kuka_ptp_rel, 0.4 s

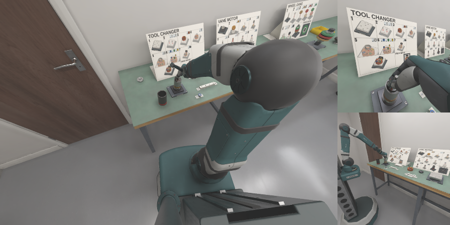R joints -3 5 127 2 43, 573 57 981, 25 42 -87, 86 -50 0, 0, tips 16 40 124, 16 53 125, 7 45 63. Torso joints 547. Base. Camera 8 166 1483, 52 -5 -85, -10 -99 0

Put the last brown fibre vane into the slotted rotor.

PTP_REL {A1 -0.91, A2 1.62, A3 -6.35, A4 10.79, A5 -18.23}
